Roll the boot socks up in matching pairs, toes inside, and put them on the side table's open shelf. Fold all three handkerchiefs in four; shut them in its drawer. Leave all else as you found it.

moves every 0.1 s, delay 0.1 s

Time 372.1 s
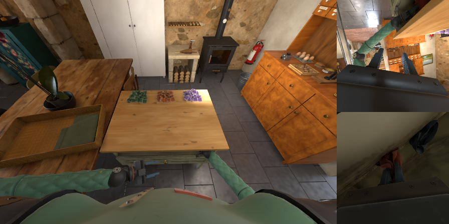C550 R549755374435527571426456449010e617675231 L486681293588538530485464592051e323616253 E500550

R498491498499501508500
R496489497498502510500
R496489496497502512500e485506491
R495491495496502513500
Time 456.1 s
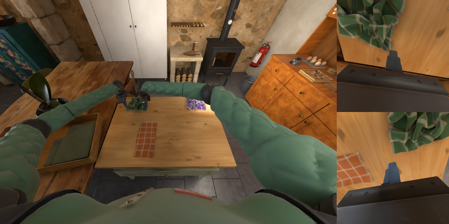C551 R454690419501600500501500600000e560598356 L409690421500600500500500400000e351612309 E500550

hold
hold
R500500499 L500500499
R499502500 L500502500
R496505502 L500505502
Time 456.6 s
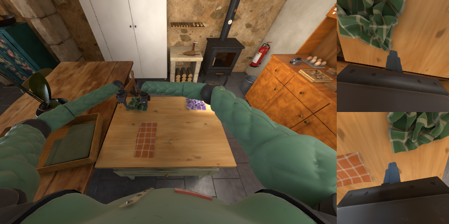C551 R454691419501600500501500600000e559599356 L409690421500600500500500400000e351613310 E500550

R494508503 L500508503
R492512503 L500512504
R493514505 L500514505
R493515505 L500514505
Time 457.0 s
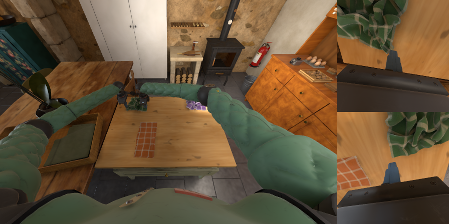C551 R451696421501600500501500600000e553602355 L409695423501600500500500400000e354615311 E500550

R493515503 L499514504
R496513502 L499512502
R498510501 L501509501
R500507500 L501506500
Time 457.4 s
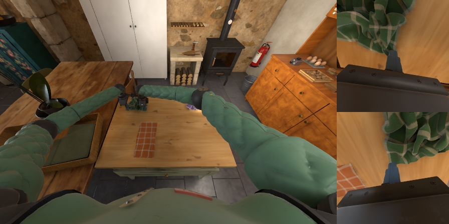C551 R449702422501600500501500600000e548604353 L408701425501600500500500400000e356617311 E500550

R501504499 L501503499
R501501498
hold
hold
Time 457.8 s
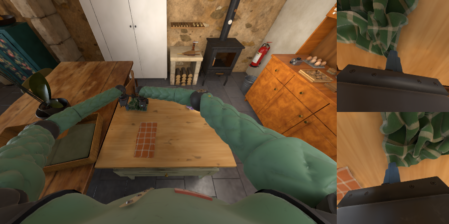C551 R448705423501600500501500600000e546606352 L408704425501600500500500400000e357618312 E500550

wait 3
R501499499 L501499499
R501500499 L501500499
R501501499 L501501499
R501502499e482502496 L501502499
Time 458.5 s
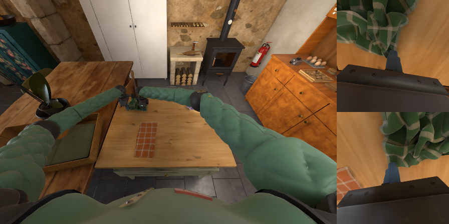C551 R448705423501600500501500600000e546606352 L408704425500600500500500400000e357618312 E500550

R501502499 L501502499
R500501499 L500502499
R501502498 L501502499
R501502498 L501502499
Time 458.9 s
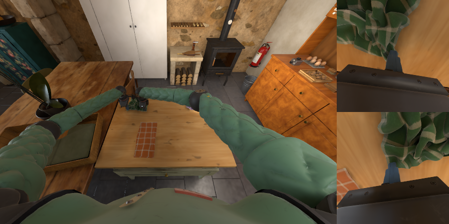C551 R448707423501600500501500600000e545607351 L408706425500600500500500400000e358619312 E500550

R501502499 L501501500
R502498498 L501496499
hold
R501498499
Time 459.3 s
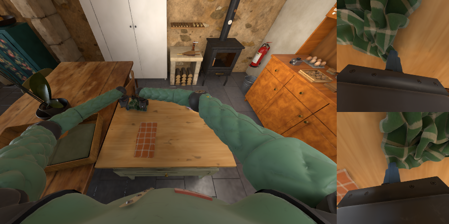C551 R448707423501600500501500600000e545607352 L408706425500600500500500400000e358619312 E500550

hold
L501498499
hold
R501498499
R501499499 L501499499
L501500499
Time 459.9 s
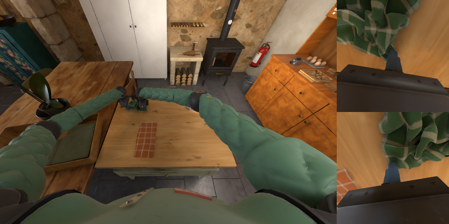C551 R448707423501600500501500600000e545607351 L408706425500600500500500400000e358619312 E500550

R501499499 L501501499
R501500499 L501501500
hold
R502500497 L501501498
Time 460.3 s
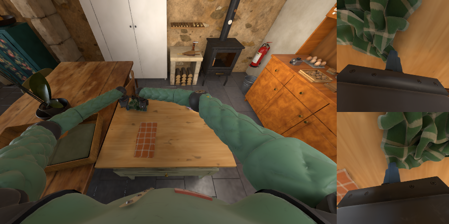C551 R448707423501600500501500600000e544607352 L408707425500600500500500400000e358619312 E500550

R503500495 L500501495
R506500491500499500500 L499500491
R508500488500498500500 L499500487
R509500486 L499501485
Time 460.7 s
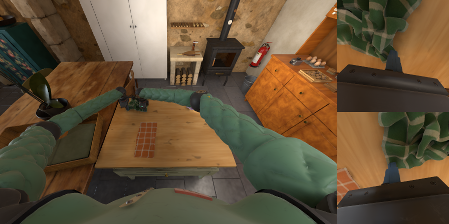C551 R449707420500600500500500600000e549607352 L408707423500600501500501400000e356619310 E500550

R509500485500499500500 L499500485
R509500485500498500500 L499500485
R509500485 L498501485
R509500485499499500500 L498501485
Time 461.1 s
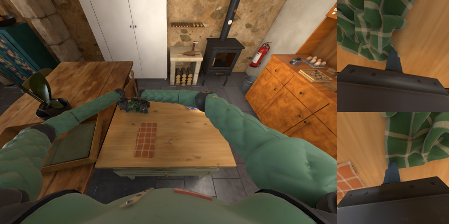C551 R452707416500600501498499600000e554608352 L407707419500600501500501400000e353619307 E500550

R509500485499498500500 L498501484
R509500486 L499501484
R509500485500498500500 L498501484
R509500486 L498501485
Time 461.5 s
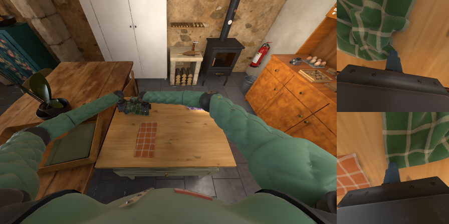C551 R455707409500600500495500600000e562608353 L406707412500600501500501400000e348619302 E500550

R509500485500499500500 L499501485
R509500485500498500500 L499501485
R510500485 L498501484
R509500485499499499500 L498501484
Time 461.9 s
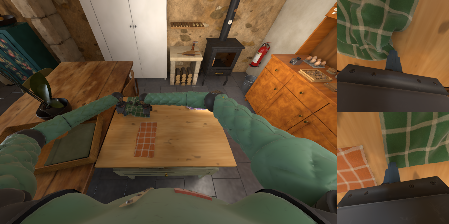C551 R459707404500600501493499600000e568609352 L405707407500600501500501400000e345618298 E500550

R509500485499498499500 L499501485
R508500487 L499501486
R507500490500499500500 L499501489
R504501493 L499501492
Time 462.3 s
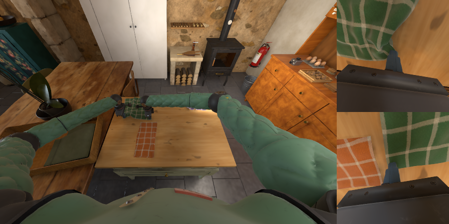C551 R462707398500600500491500600000e572609352 L404707402500600501500501400000e342617295 E500550

R503501496
hold
hold
hold
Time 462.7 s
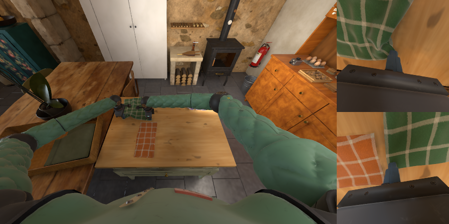C551 R462707397500600500491500600000e573609352 L404707401501600501500501400000e342617295 E500550

R502498499 L501498498
R502494500500500500513 L500495499500500501513
R501491505 L499492503
R500489512500500500540 L498489508500500500540
R500489518 L497489512500499500500
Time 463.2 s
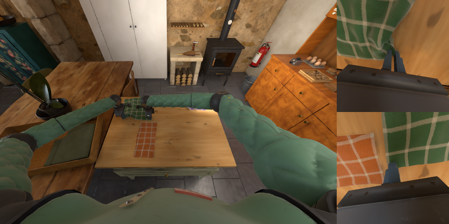C551 R462705399500600500491500600010e573608352 L404705402500600501500501400024e342616295 E500550

R500489522500500500540 L497489516500499500530
R500491525500500500524 L497491518500499500500
R499493526e478496502 L496492519
R499495526e475496502 L495494518500499501500
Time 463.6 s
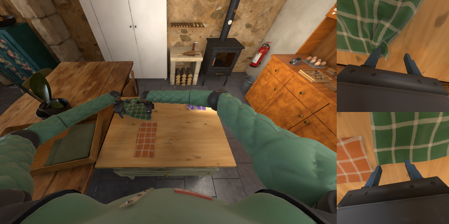C551 R462702408500600500491500600064e570606353 L402702408500600500501500400064e344616299 E500550

R500495527 L495495520500499501500
R500496527 L496497519500499500500
R500497527 L496498519500499500500
R500499526 L496499519
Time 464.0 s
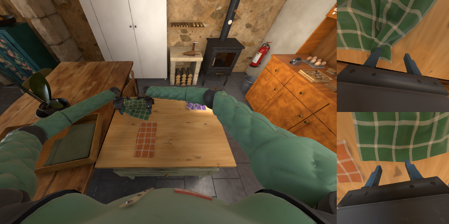C551 R462701421501600499491501600064e561604354 L400701417500600500503500400064e349616305 E500550

R499502523 L497501517500499500500
R500505518 L497505512
R500506511 L498506508501499501500
R501506505 L499506504
